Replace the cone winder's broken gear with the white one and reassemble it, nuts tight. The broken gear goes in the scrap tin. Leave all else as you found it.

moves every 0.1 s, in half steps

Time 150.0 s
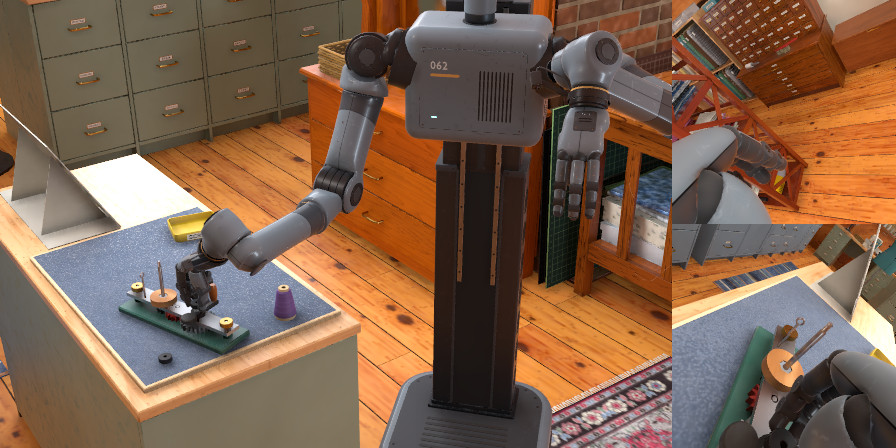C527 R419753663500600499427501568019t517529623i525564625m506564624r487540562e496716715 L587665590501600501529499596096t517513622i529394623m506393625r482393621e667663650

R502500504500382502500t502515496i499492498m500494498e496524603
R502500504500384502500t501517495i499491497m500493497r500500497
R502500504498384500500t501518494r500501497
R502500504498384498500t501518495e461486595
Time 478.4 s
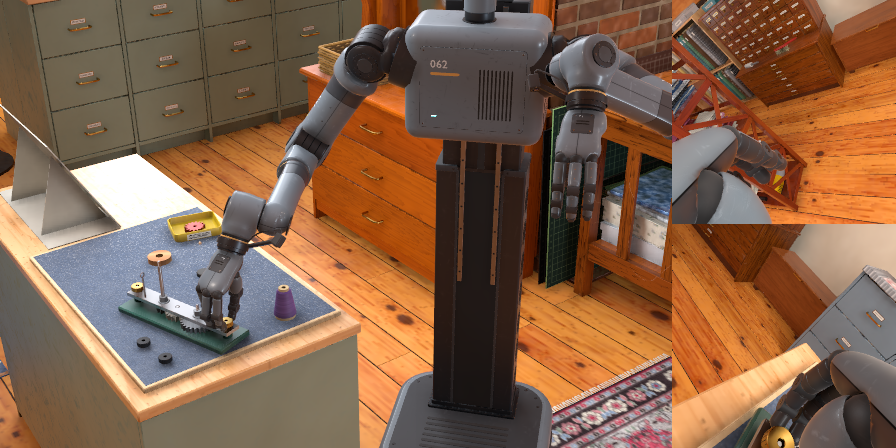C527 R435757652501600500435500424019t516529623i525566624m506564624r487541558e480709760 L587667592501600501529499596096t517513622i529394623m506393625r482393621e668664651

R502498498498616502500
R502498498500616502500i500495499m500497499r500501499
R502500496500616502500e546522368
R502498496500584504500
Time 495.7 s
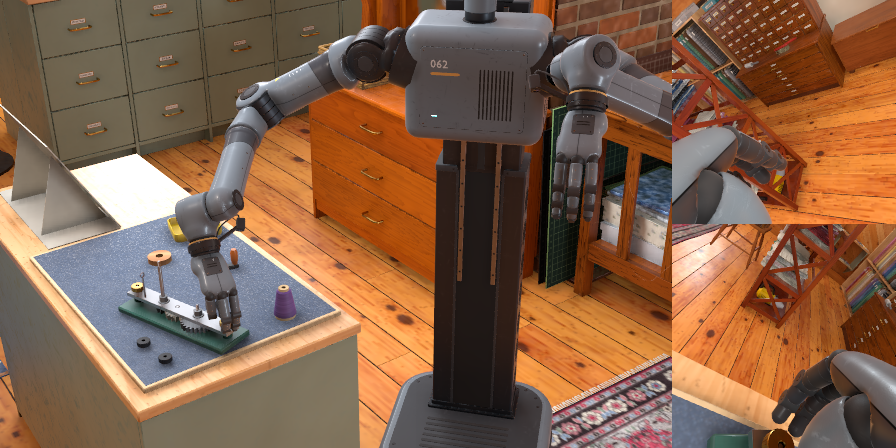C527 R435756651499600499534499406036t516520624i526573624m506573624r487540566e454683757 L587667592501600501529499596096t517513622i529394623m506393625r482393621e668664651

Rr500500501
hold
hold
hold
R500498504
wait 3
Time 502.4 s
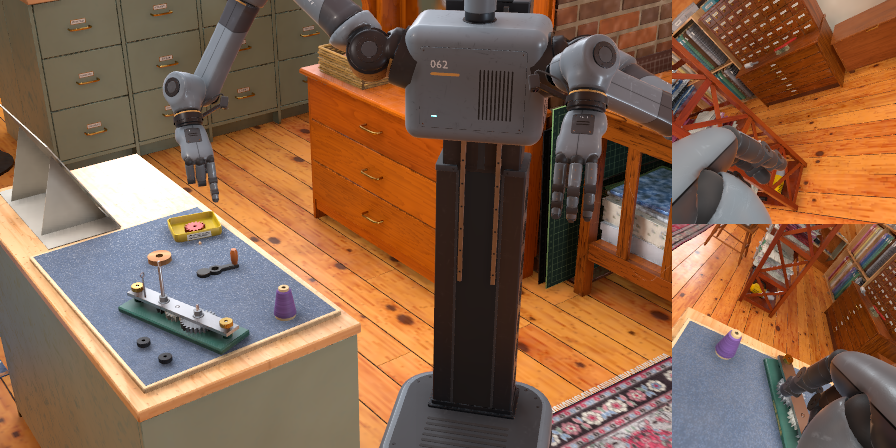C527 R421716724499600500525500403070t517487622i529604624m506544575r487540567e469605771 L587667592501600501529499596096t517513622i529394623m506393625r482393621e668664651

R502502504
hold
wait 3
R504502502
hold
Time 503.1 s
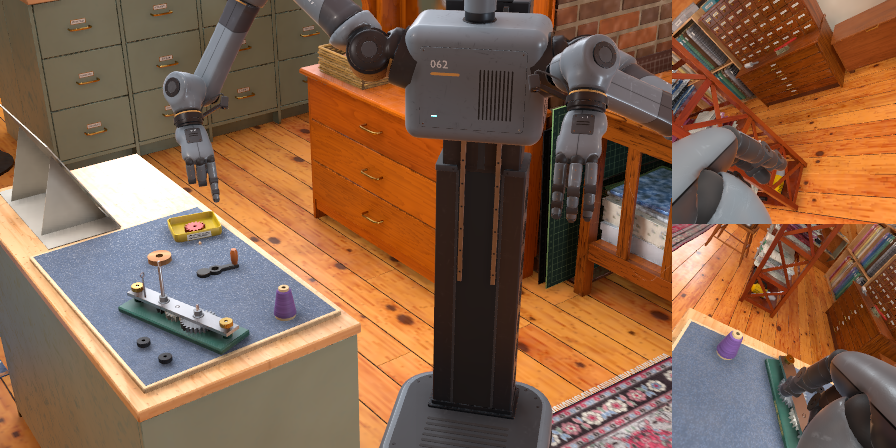C527 R421716724500600500525500403070t517487622i529604624m506544575r487540567e469605771 L587667592501600501529499596096t517513622i529394623m506393625r482393621e668664651

hold
hold
R502506504t500502501i500499500
R502518502t499513502i499494501
R500530502t500517500i499489501
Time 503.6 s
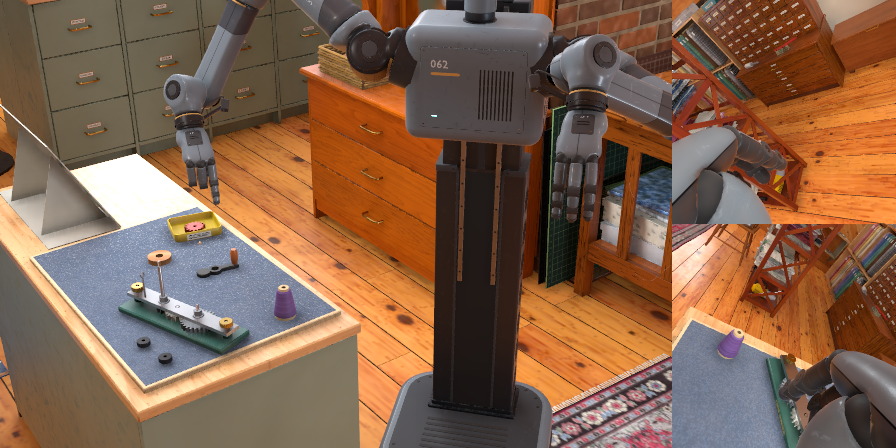C527 R421718724500600500525500403060t517494623i528597626m506544575r487540567e468605771 L587667592501600501529499596096t517513622i529394623m506393625r482393621e668664651

R498536502t500516497i499491499
R500536502t500511492
R502538504498500500500t500511485i500494493
R502538504t500509488i499490487
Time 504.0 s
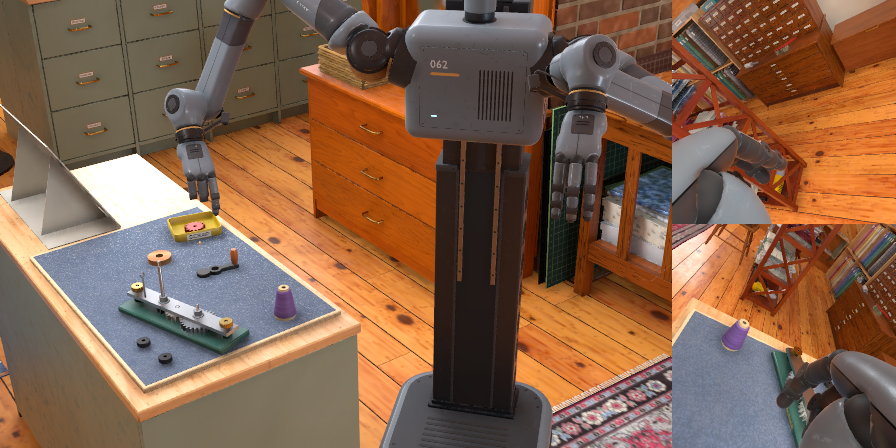C527 R421726724500600499525499403037t517512613i527587622m506544575r487540567e463610769 L587667592501600501529499596096t517513622i529394623m506393625r482393621e668664651

R500536502t500503494i499488485
R500538502i500495494
R500538502t501509498i500494501m500500498r500501499
R500538502500502500500t500502498i500499498m500500499r500501500
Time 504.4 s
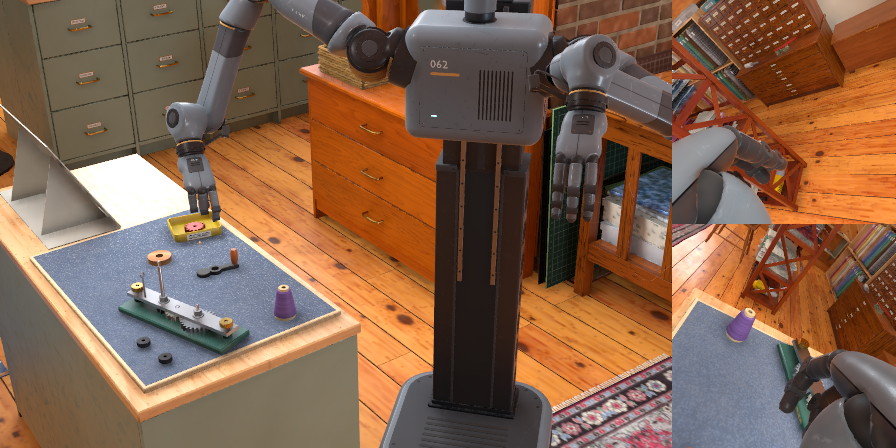C527 R420734724500600499524499403027t518517609i527577614m506544574r487540566e459615768 L587667592501600501529499596096t517513622i529394623m506393625r482393621e668664651

R500538502t500507499i499493496m500500499r500500499
R502538502t501514497i499484490m500500497r500500497
R502538502t500499500i500501499m500500501r500500501
R502538502498500502500t500494500i501507501
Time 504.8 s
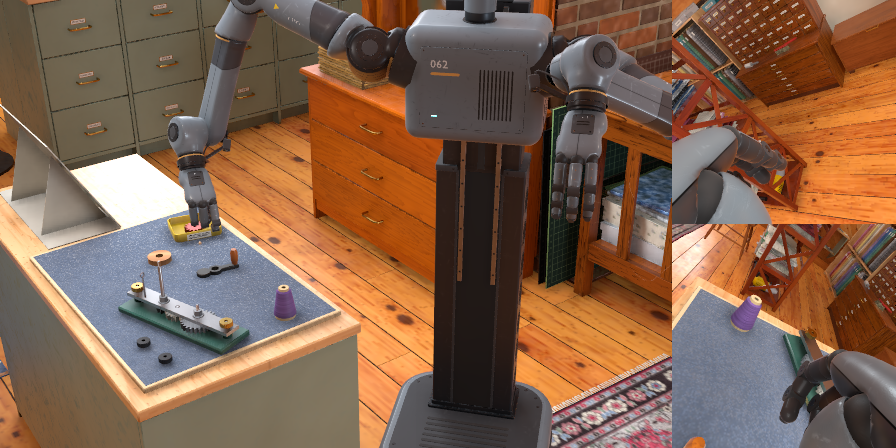C527 R420742723500600499523499403016t518524607i526569607m506544573r487540565e455620765 L587667592501600501529499596096t517513622i529394623m506393625r482393621e668664651

R502536502i501511503
R502534502
R502532502
R502530504
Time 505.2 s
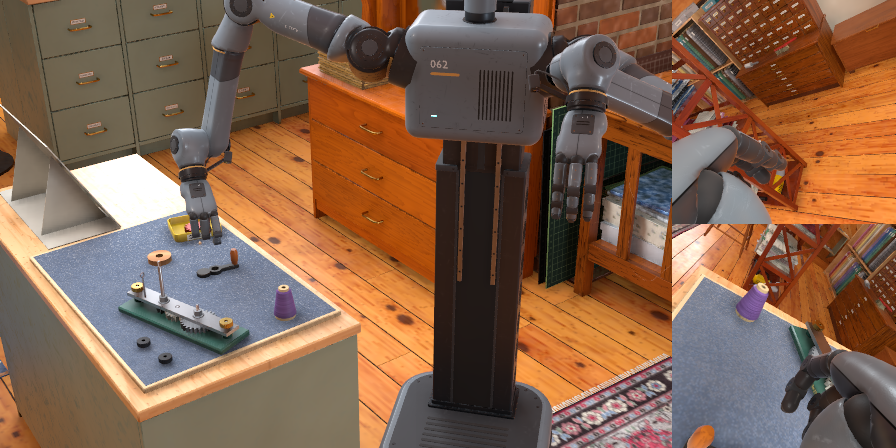C527 R420750723499600498523498403028t517516608i527577609m506544575r487541567e452625762 L587667592501600501529499596096t517513622i529394623m506393625r482393621e668664651

R502530504
R502530502
R502530502
R502530504
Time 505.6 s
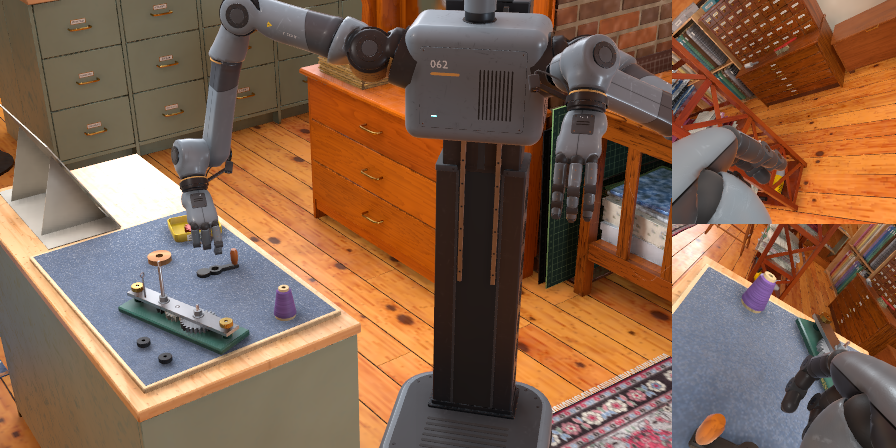C527 R420756723499600498523498403028t517516608i527577609m506544575r487541567e449629760 L587667592501600501529499596096t517513622i529394623m506393625r482393621e668664651

R502530504
R504528502
R504528500
R502524502
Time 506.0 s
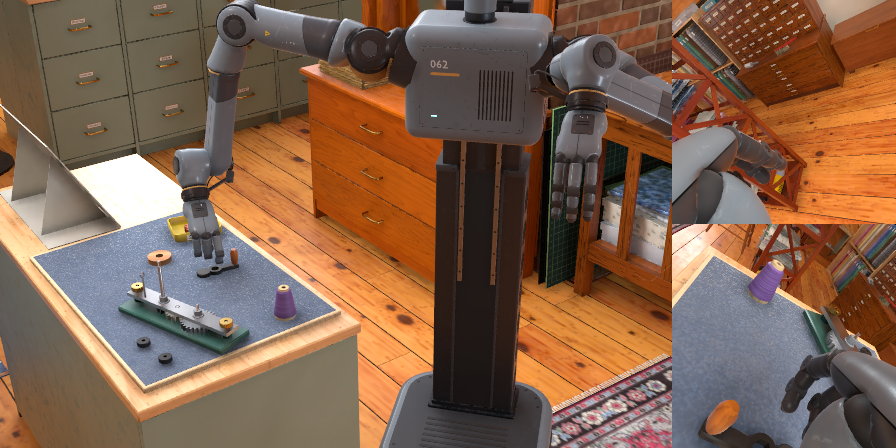C527 R420762723499600498523498403028t517516608i527577609m506544575r487541567e447634757 L587667592501600501529499596096t517513622i529394623m506393625r482393621e668664651

R502516502
hold
hold
hold
R502514502
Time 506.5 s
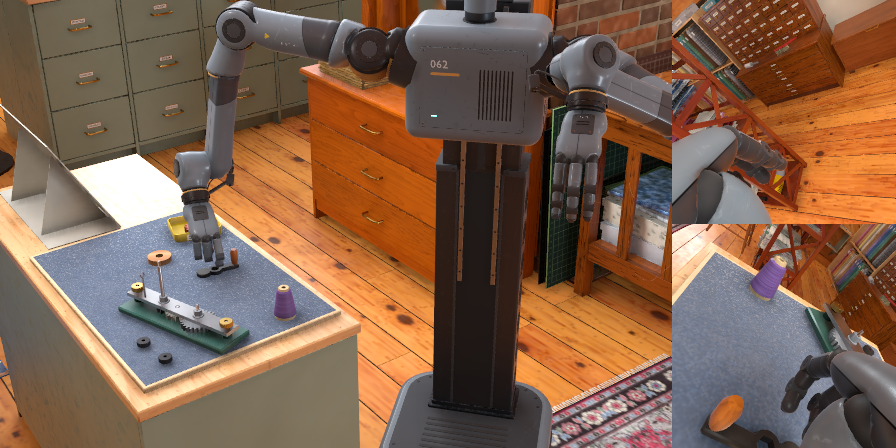C527 R420763723499600498523499403028t517516608i527577609m506544575r487541567e447636756 L587667592501600501529499596096t517513622i529394623m506393625r482393621e668664651

R504528500
R504534500
R504530502
R502516502
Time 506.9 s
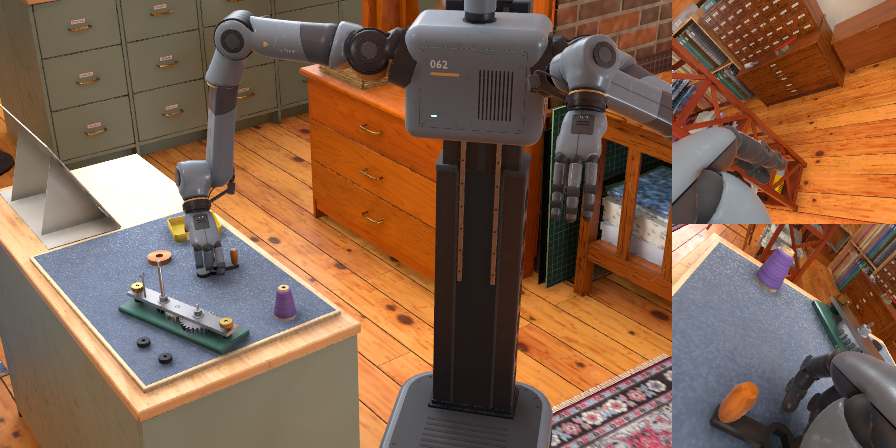C527 R420769723499600498523498403028t517516608i527577609m506544575r487541567e445641754 L587667592501600501529499596096t517513622i529394623m506393625r482393621e668664651

R502506502
hold
hold
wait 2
R502504502
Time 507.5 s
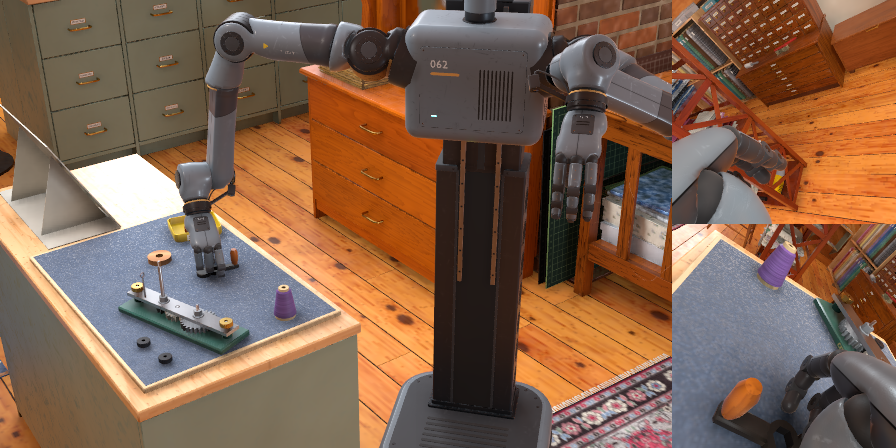C527 R420770723499600498523499403028t517516608i527577609m506544575r487541567e445642754 L587667592501600501529499596096t517513622i529394623m506393625r482393621e668664651

R502506502e497506484
R502506502
R500506500
R502506504
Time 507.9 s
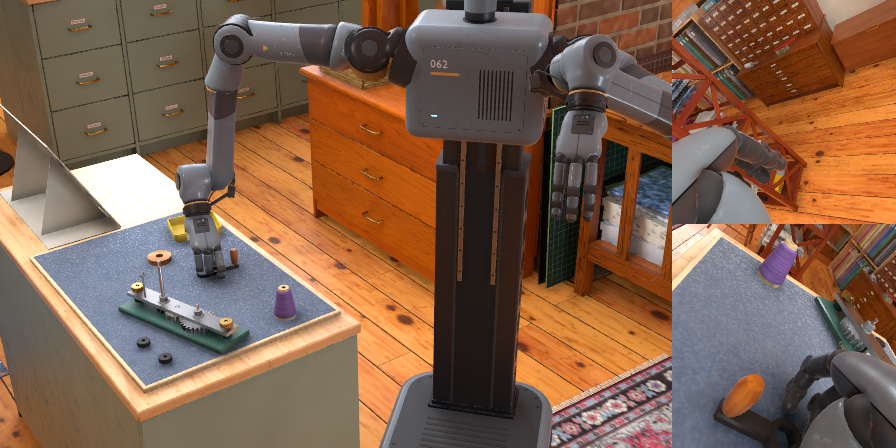C527 R419771723499600498523498403028t517516608i527576609m506544575r487541567e445642752 L587667592501600501529499596096t517513622i529394623m506393625r482393621e668664651

R502506502
R502500502
L502502504
hold
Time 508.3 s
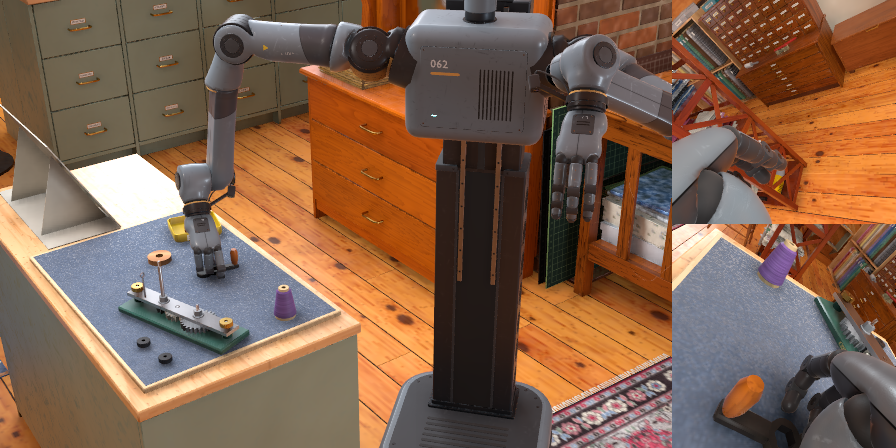C527 R420771723499600498523499403028t517516608i527577609m506544575r487541567e445642752 L587667592501600501529499596096t517513622i529394623m506393625r482393621e668664651

hold
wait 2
R502502504t500505500i500495500
hold
Ri500495500
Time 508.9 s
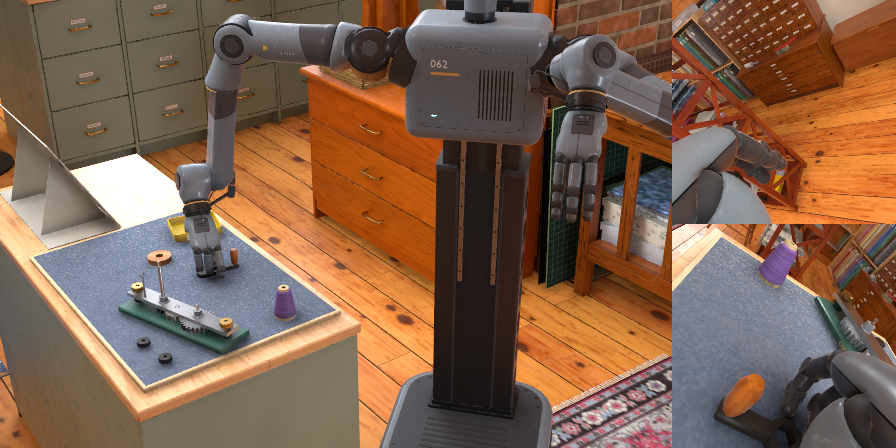C527 R419771723499600498523499403022t517519608i526573609m506544575r487541567e445642752 L587667592501600501529499596096t517513622i529394623m506393625r482393621e668664651

Rt500503500i500495500
Rt500502500i500495500
Rt500502500i500495500
Rt500503500i500495500
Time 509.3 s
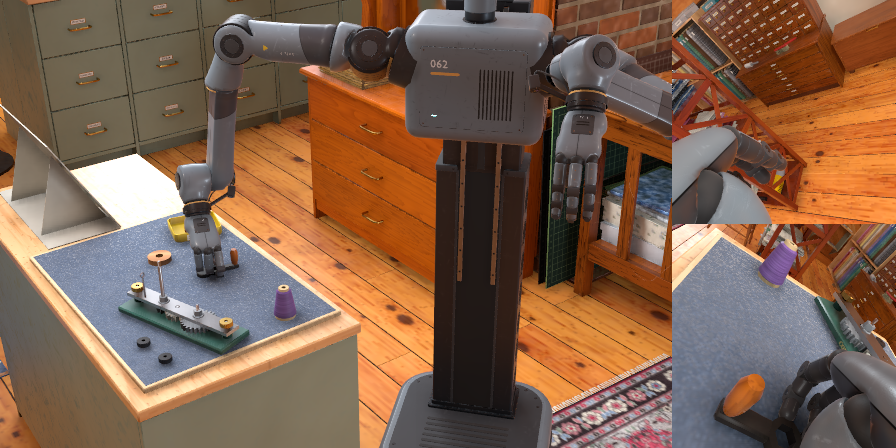C527 R420771723499600498523499403017t518522608i526568609m506544575r487541567e445642752 L587667592501600501529499596096t517513622i529394623m506393625r482393621e668664651

Rt500503500i500495500
Rt500503500i500495500
Rt500504500i500501500
Rt499502500
Rt500503498i500495497m500500499r500500499
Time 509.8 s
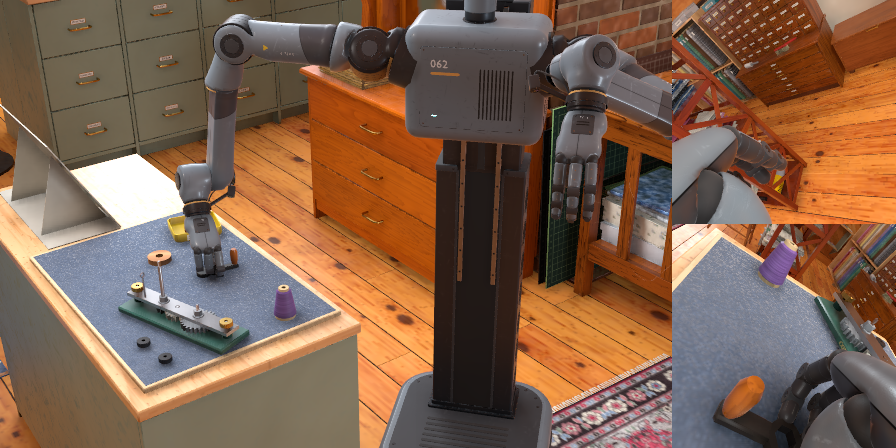C527 R420771723499600498523499403012t517526608i526566609m506544575r487541567e445642752 L587667592501600501529499596096t517513622i529394623m506393625r482393621e668664651

Rt501508496i499489495m500500497r500500497
Rt502512495i499485493
Rm500500497r500500497
Rt502513496i499486494m500500497r500500497
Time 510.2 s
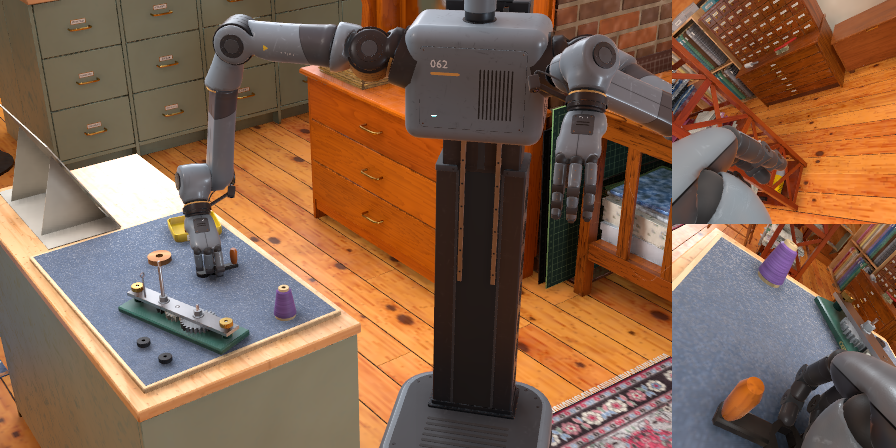C527 R419771723499600498523499403010t517527607i525563609m506544572r487541564e445642752 L587667592501600501529499596096t517513622i529394623m506393625r482393621e668664651

Rt502513495m500500497r500500497
Rm500500497r500500497
Rm500500497r500500497
R502496502
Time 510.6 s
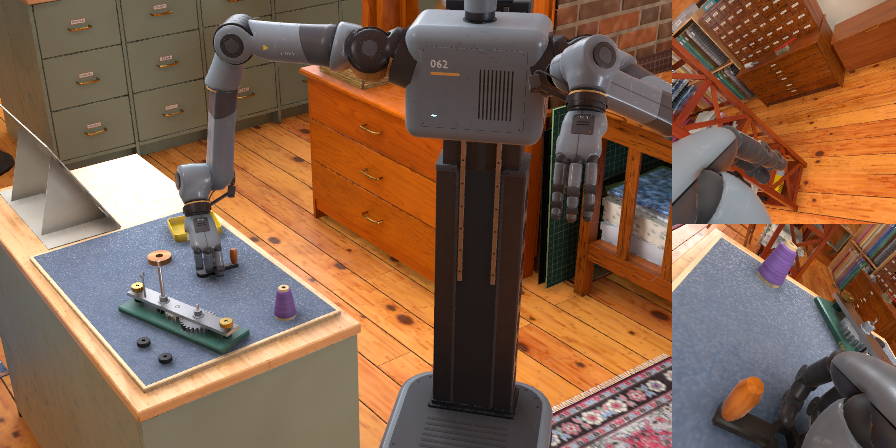C527 R420770723499600498523498403009t517527608i525563609m506544568r487541560e445642753 L587667592501600501529499596096t517513622i529394623m506393625r482393621e668664651

R502480502m500500497r500501497
R502458494500498500500
R505440482500494500500i499486492m500500497r500501498
R503432462500490500500
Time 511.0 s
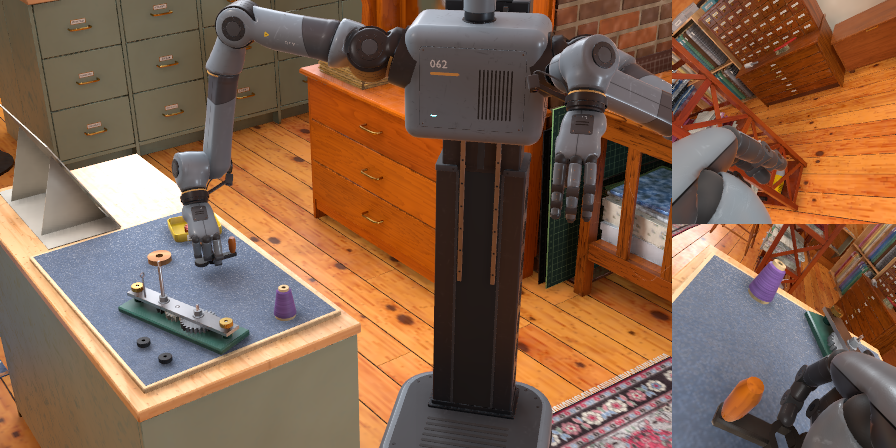C527 R420760720499600499526499403009t517527608i525563610m506544565r487542557e447635756 L587667592501600501529499596096t517513622i529394623m506393625r482393621e668664651

R501434438500484500500
R500434422500480500500
R499434418500480498500
R501434416500480498500
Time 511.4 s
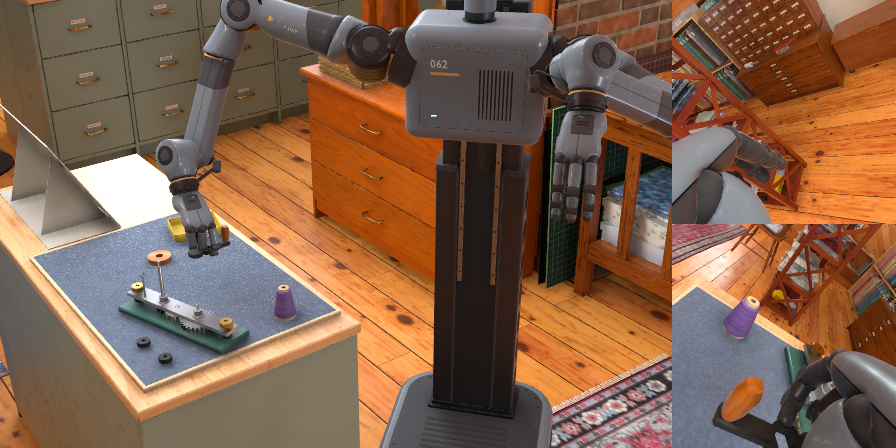C527 R420745703500600499540499408009t517527608i525563610m506544564r487542557e450628759 L587667592501600501529499596096t517513622i529394623m506393625r482393621e668664651

R501434418500480498500
R501440416498478500500
R501454410498476500500
R500470402500476498500
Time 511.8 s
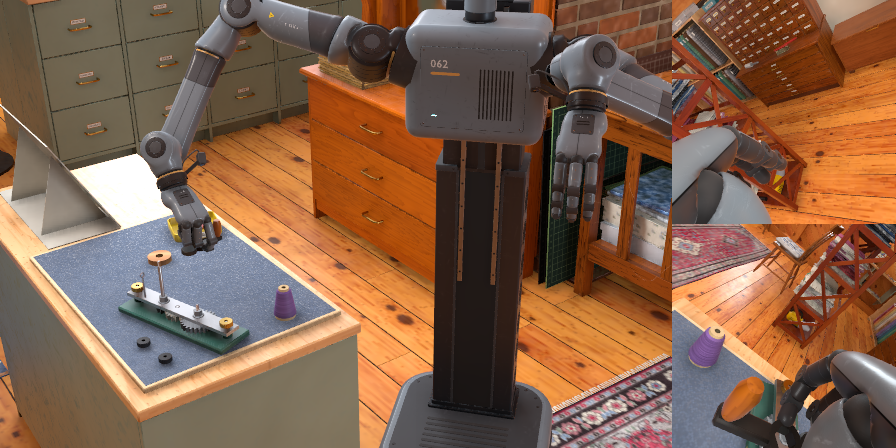C527 R420733683500600499555499417009t517527608i525563610m506544564r487542557e449629756 L587667592501600501529499596096t517513622i529394623m506393625r482393621e668664651

R500484398500476498500
R500498404500476498500
R502514422500480500500
R504532450500488502500
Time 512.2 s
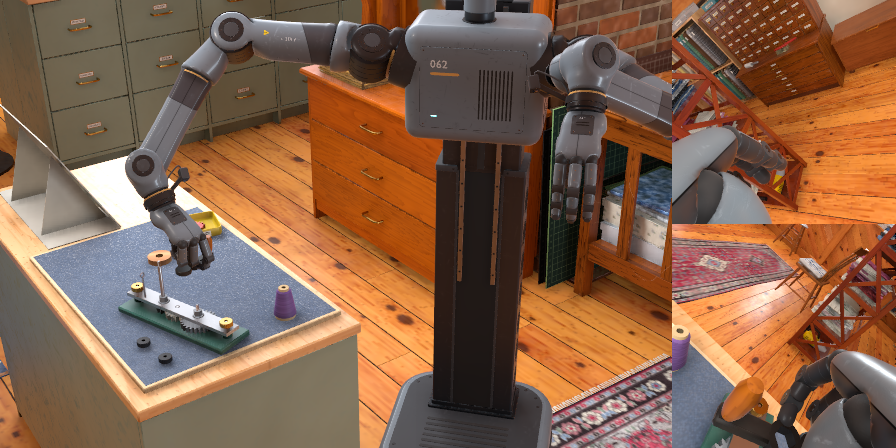C527 R419733665501600499567499426009t517527608i525563610m506544564r487542557e444638743 L587667592501600501529499596096t517513622i529394623m506393625r482393621e668664651

R504548476498494500500
R502560496498498500500e498550446
R502566504
R502558504
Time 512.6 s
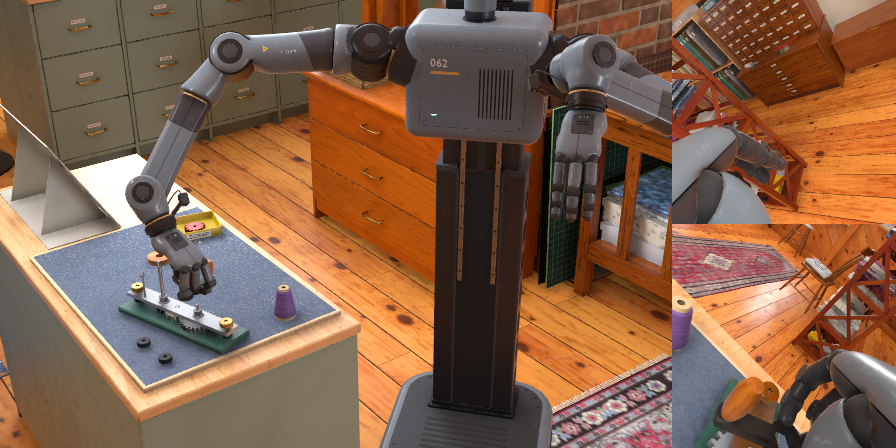C527 R419748661501600499569499428009t517527608i525563610m506544564r487542557e443647735 L587667592501600501529499596096t517513622i529394623m506393625r482393621e668664652

R504546506
R502526504
R504512504
hold
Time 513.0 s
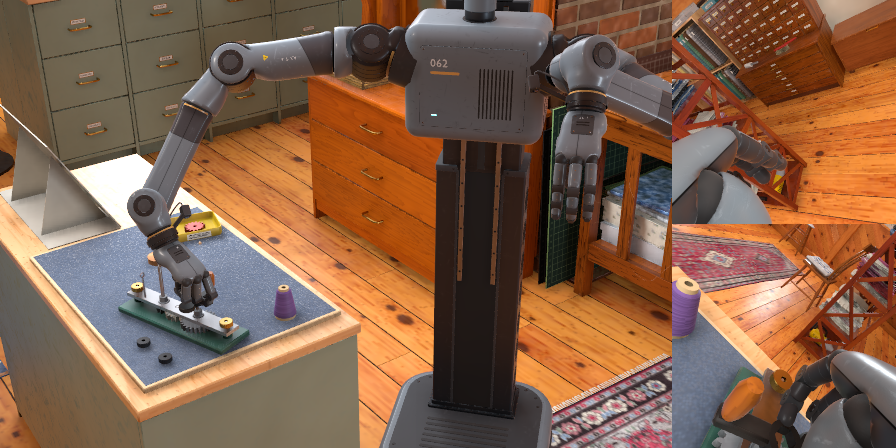C527 R419753661501600499569499427009t517527608i525563610m506544564r487542557e443651733 L587667592501600501529499596096t517513622i529394623m506393625r482393621e668664652

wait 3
R502498504
hold
R502498504
hold
hold
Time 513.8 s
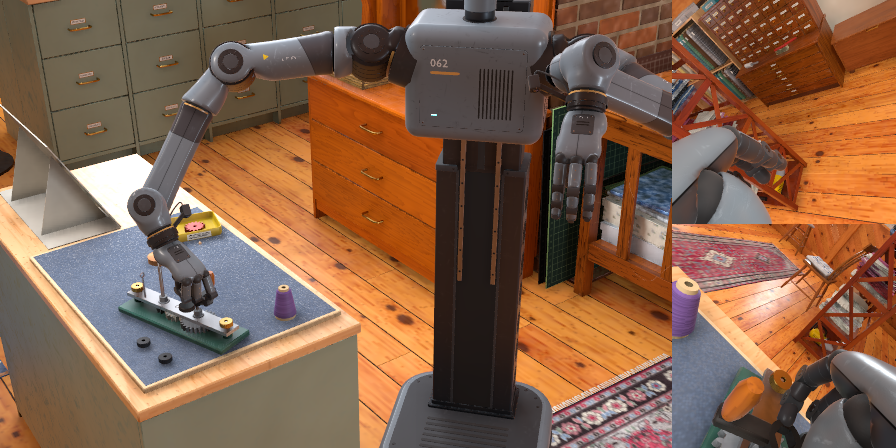C527 R419752661501600499569499427009t517527608i525563610m506544564r487542557e443651733 L587667592501600501529499596096t517513622i529394623m506393625r482393621e668664652

R504502504500494502500
R506508504500488504500
R506512504
R506512504
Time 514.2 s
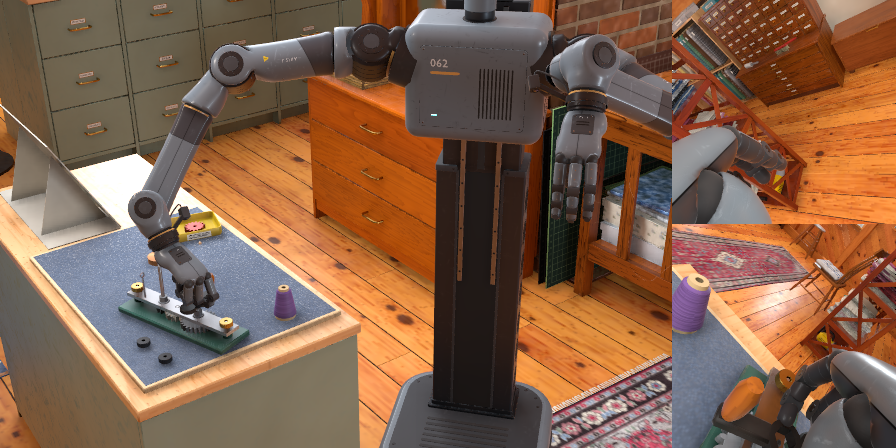C527 R419754661499600499573500431009t517527608i525563610m506544564r487542557e443652732 L587667592501600501529499596096t517513622i529394623m506393625r482393621e668664652

R504508504
hold
hold
hold
R502498504500502500500
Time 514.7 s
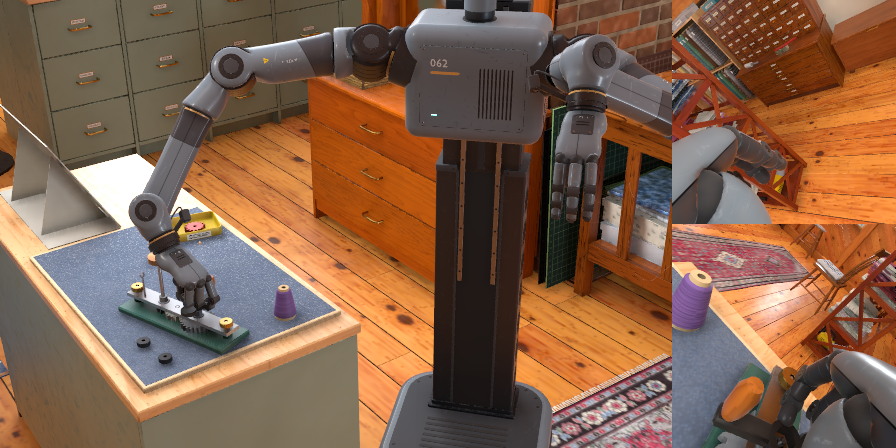C527 R419755661499600499572500431009t517527608i525563610m506544564r487542557e444653732 L587667592501600501529499596096t517513622i529394623m506393625r482393621e668664652

R502500504498506496500
R502500504495508492500
R502502504495510492500
R502504504496508494500t502512496i499485491m500501499r500501499
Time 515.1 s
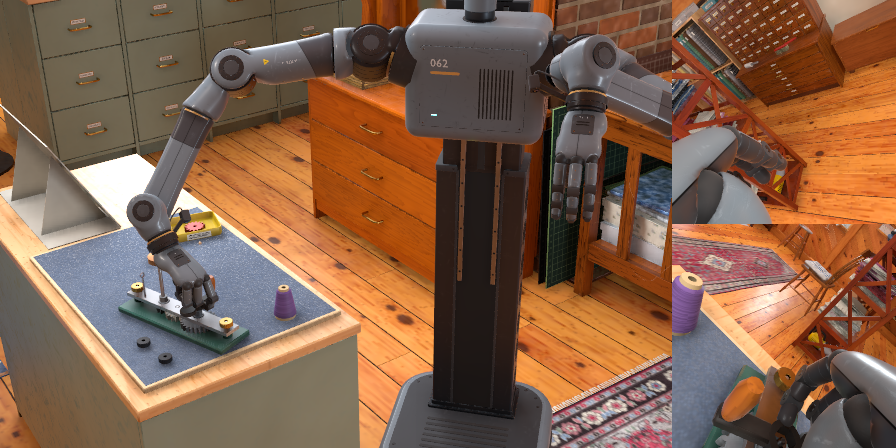C527 R419755661503600497568495427009t517527608i525563610m506544564r487542557e444654733 L587667592501600501529499596096t517513622i529394623m506393625r482393621e668664652

R504506502
R504508504
R504506504
R504504504
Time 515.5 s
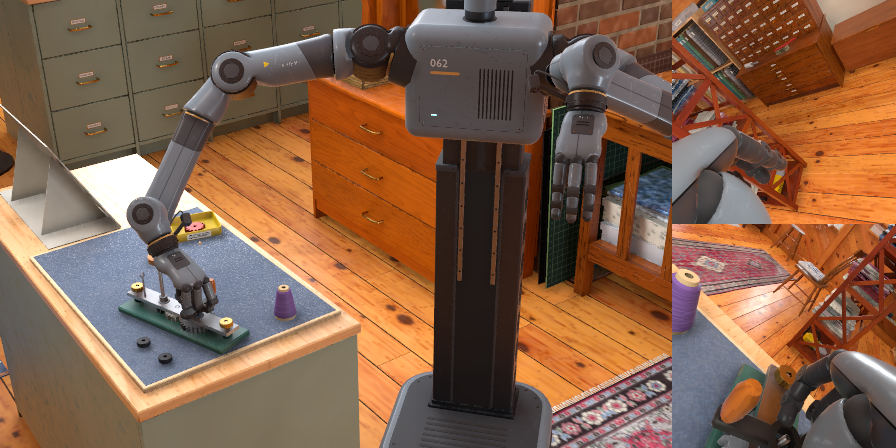C527 R419757661504600495567494426010t517527608i525562610m506545563r486543556e444656733 L587667592501600501529499596096t517513622i529394623m506393625r482393621e668664652

R502504504
R502506504
R504508504
R504508504
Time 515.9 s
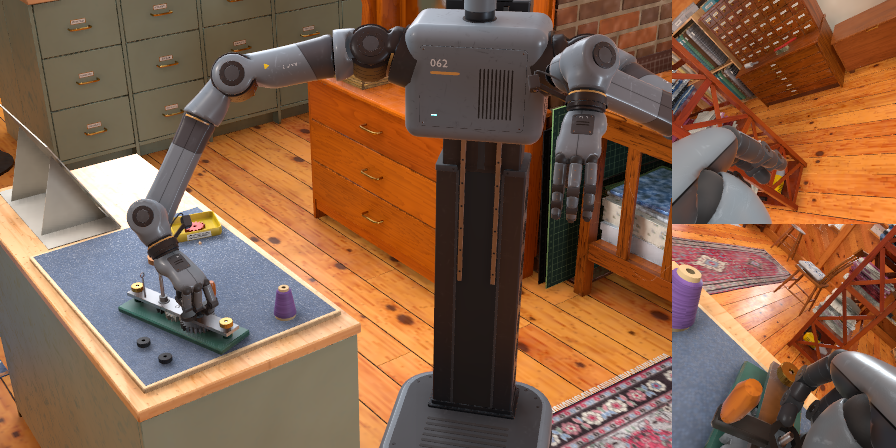C527 R419758661504600495567494426010t517527608i525562610m506545563r486543556e444657732 L587667592501600501529499596096t517513622i529394623m506393625r482393621e668664652

R502506504
R502504504
R504504504
R504504504
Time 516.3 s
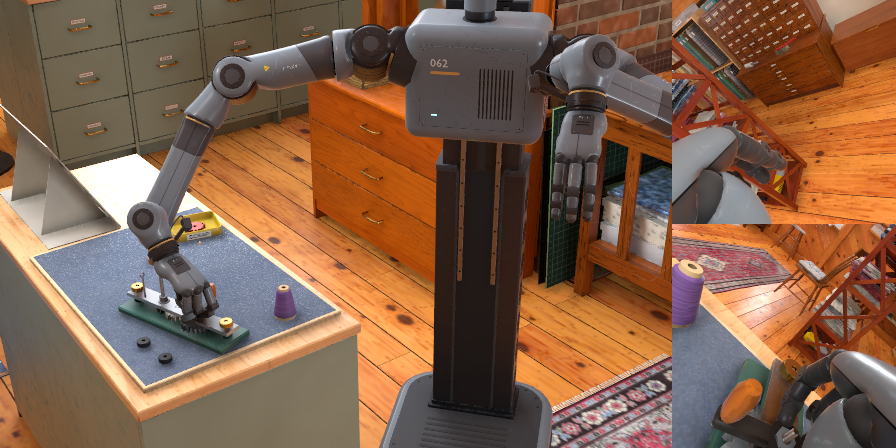C527 R419760661504600495567494426010t516527608i525562610m506545563r486543556e444658732 L587667592501600501529499596096t517513622i529394623m506393625r482393621e668664652

R502504504
R504506504
R504498504
hold
